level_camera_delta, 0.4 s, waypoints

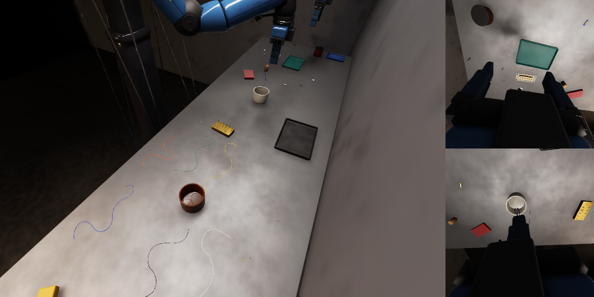R 208 350 763, 0 100 0, -34 0 -94, 0. L 496 339 1202, 0 100 0, -47 0 -88, 94. Base. Camera 1399, 3 75 66, 100 -4 0

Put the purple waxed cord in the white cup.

R501581533 L500500500 B500500500
